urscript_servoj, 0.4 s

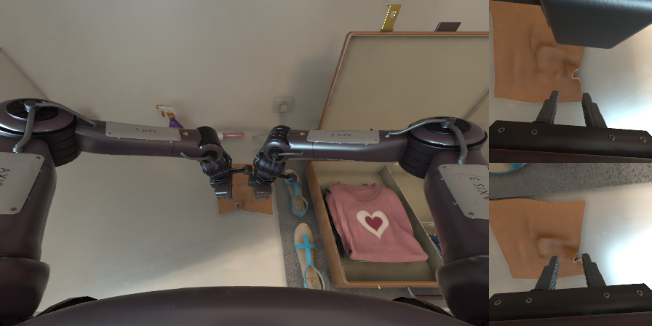R joints 84 25 -107 95 -61 -10 67, 474 -45 145, 10 14 -99, -99 0 -10, 37. L joints 91 25 -117 97 -54 -5 71, 475 55 144, 10 -14 -99, -99 0 -10, 37. Torso joints 835. Base. Head 0 52. Camera 133 0 759, 62 0 -79, 0 -100 0
servoj([1.4717, 0.4443, -1.8712, 1.6579, -1.0681, -0.1677, 1.1760]) # right
rq_move(169) # right
servoj([1.5934, 0.4293, -2.0380, 1.6915, -0.9477, -0.0909, 1.2352]) # left
rq_move(170) # left
set_torso([0.835])
set_base([0.000, 0.000, 0.0000])
set_head([0.0015, 0.9016])

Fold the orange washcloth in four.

servoj([1.4884, 0.4495, -1.8648, 1.6736, -1.0815, -0.1589, 1.1887]) # right
servoj([1.6130, 0.4367, -2.0298, 1.7086, -0.9629, -0.0812, 1.2458]) # left
set_torso([0.798])
set_base([0.000, 0.000, -0.0001])
set_head([0.0031, 0.9019])
